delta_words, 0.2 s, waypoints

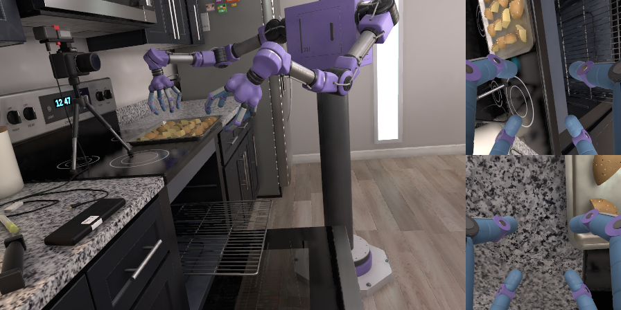R -382 232 1893, 9 99 5, -87 10 -49, 99, tips 0 -59 179, 60 0 179, 0 59 179, -60 0 179. L -56 202 1252, -63 66 41, 77 47 43, 100, tips 0 59 179, 60 0 179, 0 -60 179, -60 0 179. Camera 712, -3 27 96, 99 12 0

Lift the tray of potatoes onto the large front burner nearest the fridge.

R right 11 down 2 away 46 tipaway 4 tipright 6 open 1t500500500i500500500m500501500r500500500 L right 0t500500500i500500500m500500500r500500500
